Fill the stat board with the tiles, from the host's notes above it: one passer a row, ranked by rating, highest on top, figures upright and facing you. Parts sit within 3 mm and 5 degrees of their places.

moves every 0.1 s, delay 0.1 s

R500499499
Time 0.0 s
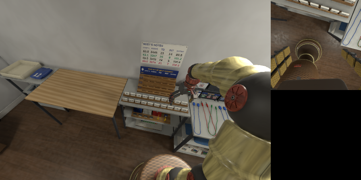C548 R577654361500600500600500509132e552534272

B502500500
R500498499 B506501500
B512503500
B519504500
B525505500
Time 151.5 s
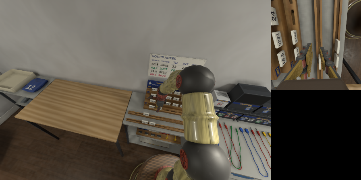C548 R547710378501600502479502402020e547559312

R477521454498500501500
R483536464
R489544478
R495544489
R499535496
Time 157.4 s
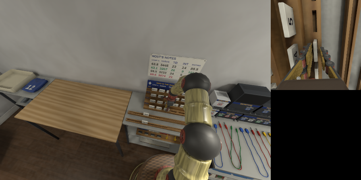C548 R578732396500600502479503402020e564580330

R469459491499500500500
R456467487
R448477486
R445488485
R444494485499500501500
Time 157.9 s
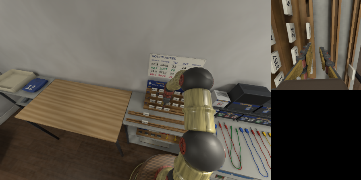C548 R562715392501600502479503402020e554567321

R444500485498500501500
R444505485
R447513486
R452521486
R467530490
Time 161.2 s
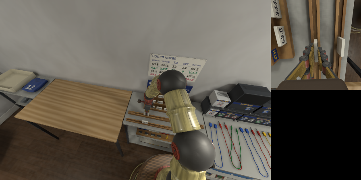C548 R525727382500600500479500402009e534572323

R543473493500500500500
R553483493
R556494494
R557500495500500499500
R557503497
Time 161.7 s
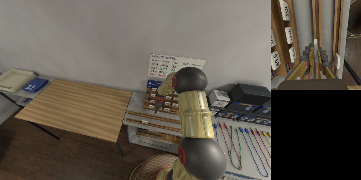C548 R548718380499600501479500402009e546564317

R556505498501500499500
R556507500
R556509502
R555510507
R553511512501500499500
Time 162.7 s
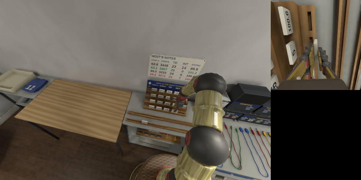C548 R596727390499600502479501402009e573576324

R501499505501500499500
hold
hold
hold
hold
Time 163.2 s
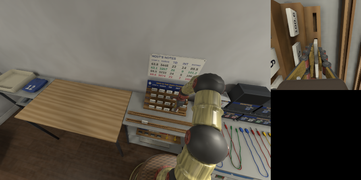C548 R597727393500600502479502402009e574578326

hold
R497498499
hold
hold
hold
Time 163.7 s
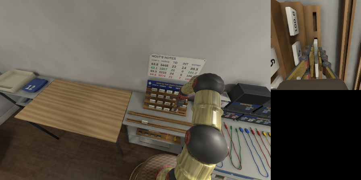C548 R597727393500600502479502402009e573578326

R499504499
R500509499
R499511499
R500509500
R499507499
R499506498
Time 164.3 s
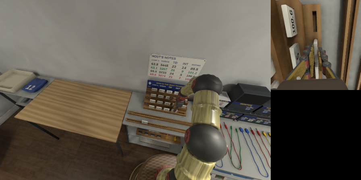C548 R597732393500600502479502402009e574582328

R499502499
R499500499
R499499499
hold
R499499499500500500511
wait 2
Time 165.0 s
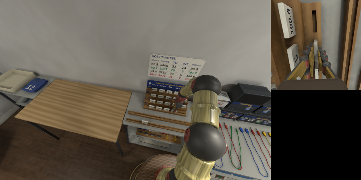C548 R597734393501600502479502402009e574582329

hold
hold
hold
R500495499
R500485499
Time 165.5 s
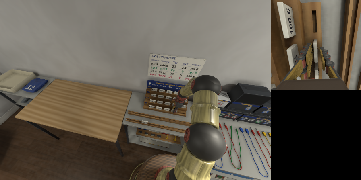C548 R597734393501600502479502402020e574582328

R497472498
R485464494
R472463489
R460471484
R453479482
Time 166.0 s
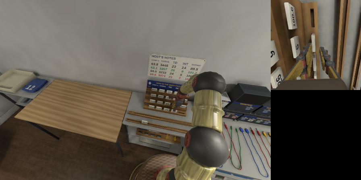C548 R591722391501600503479503402020e569572322

R450486481
R450489481499500501500
R450492479
R450494480499500501500
R449496480
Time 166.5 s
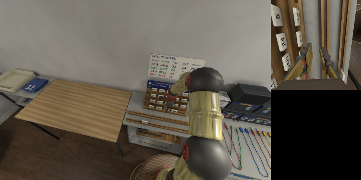C548 R567714381501600502479502402020e556562315

R449498480
R449501480499500501500
R450503481
R450508480
R452512481
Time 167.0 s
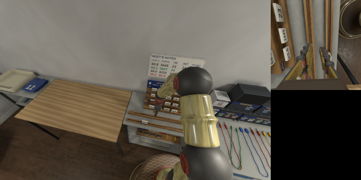C548 R539715370501600501479501402020e541559309

R456520482499500501500
R462528485
R475534490
R489535495
R498527499
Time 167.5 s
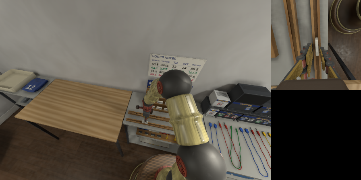C548 R521726363501600500479501402020e532564313

R501519499
R501509499
hold
hold
hold
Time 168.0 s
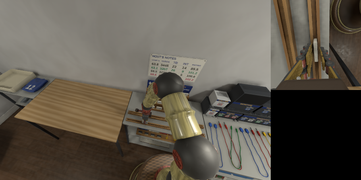C548 R520735362500600500479500402020e530571318

hold
hold
R502498499
R503498499
hold
hold
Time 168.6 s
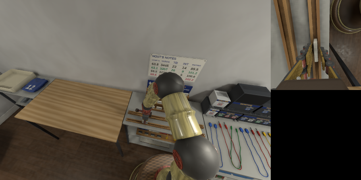C548 R521735363500600500479500402020e530571318

hold
R501499499500500500480
hold
hold
R501498500
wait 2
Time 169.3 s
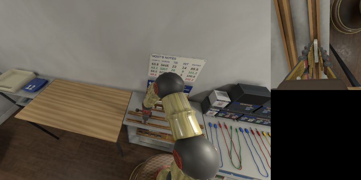C548 R521735363500600500479500402010e530571318

hold
hold
hold
hold
R501492499
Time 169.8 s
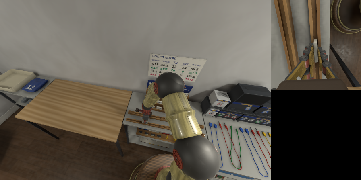C548 R521735363500600500479500402009e530571318

R502479499
R509466500
R522460502
R537464504
R549474507
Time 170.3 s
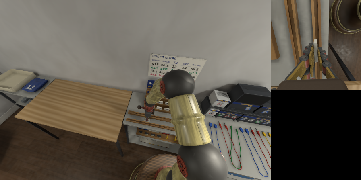C548 R527722364500600501479501402009e535563312

R554485508
R556493508
R557497509
R557499509501500499500
R557501509
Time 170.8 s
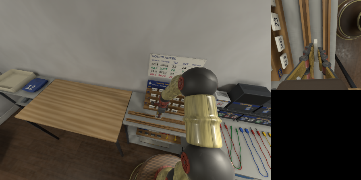C548 R553717369499600500479500402009e549559310

R557503510
R557505511
R556507511
R555508511
R555509513501500498500
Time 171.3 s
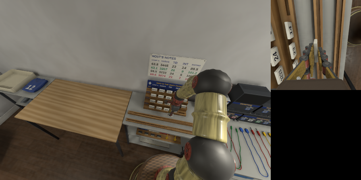C548 R582719375499600501479501402009e564564314

R555509514
R554510515
R549510517
R542510518501500499500
R531508517
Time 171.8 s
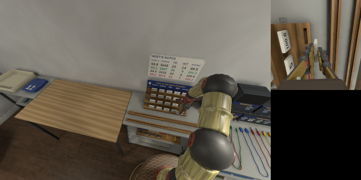C548 R608725383500600501479501402009e578574320

R519505515
R510503510
hold
hold
R499498499
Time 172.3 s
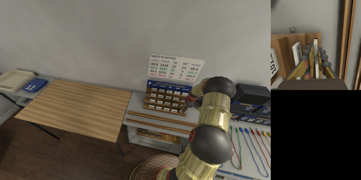C548 R616727389501600502479502402009e584580323

hold
hold
hold
R497498499
hold
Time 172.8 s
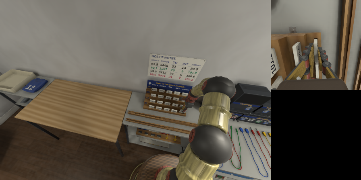C548 R616728389501600502479502402009e584580323

hold
hold
R500503499
R500508499
R499511499
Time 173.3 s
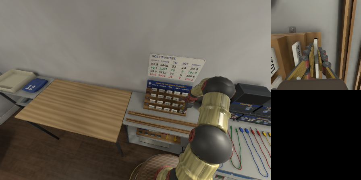C548 R616729389501600502479502402009e584580324

R499509499
R499507499
R499506498
hold
R499500499
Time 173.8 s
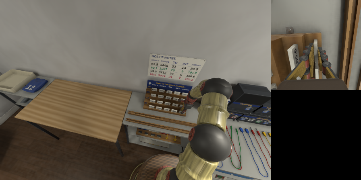C548 R616734389501600502479502402009e584584326

hold
hold
R499498499500500500511
hold
hold
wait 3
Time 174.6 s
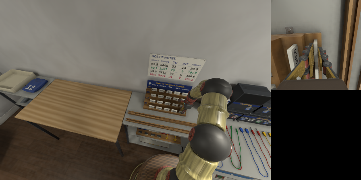C548 R615734389501600502479502402013e584584326

hold
hold
R499491499
R499477498
R500461494
R501451484
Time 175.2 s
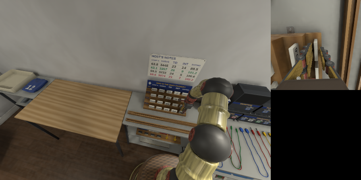C548 R615731389501600502479502402020e584582324

R503450473
R505456462
R506466454
R507474449
R507480445
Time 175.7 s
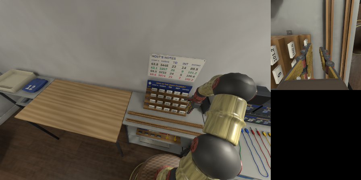C548 R618709375501600503479503402020e581563309

R507485443
R506490446
R505495452
R504498462
R503501473
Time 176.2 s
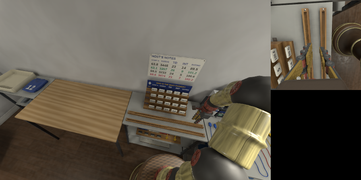C548 R622702349501600503479503402020e579553292

R502502484
hold
hold
Re503496505
R499498498
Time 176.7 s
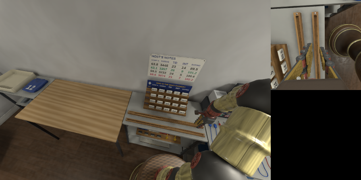C548 R623703341501600502479502402020e580552289

hold
hold
hold
hold
hold
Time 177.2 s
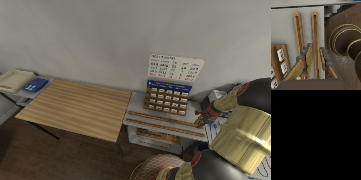C548 R623703341501600502479502402020e580552289

hold
hold
hold
hold
hold
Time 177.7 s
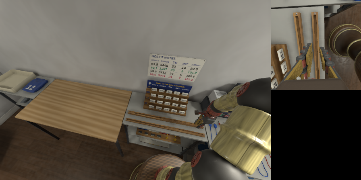C548 R623703341501600502479502402020e580552289

done
